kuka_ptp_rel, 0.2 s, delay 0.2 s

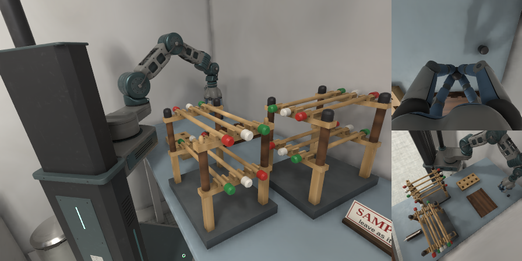R joints -2 40 47 80 0 53 63, 599 -279 70, 1 0 -100, -18 -98 0, 15, tips 0 -17 157, 17 0 157, 0 18 158, -18 0 157. Torso joints 589. Base. Camera -566 -477 431, 89 25 -37, 23 -97 -10

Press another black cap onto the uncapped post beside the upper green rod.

PTP_REL {A1 -1.39, A2 7.14, A3 -5.10, A4 4.89, A5 -0.39, A6 0.20, A7 -5.73}
GRIP(0.8)
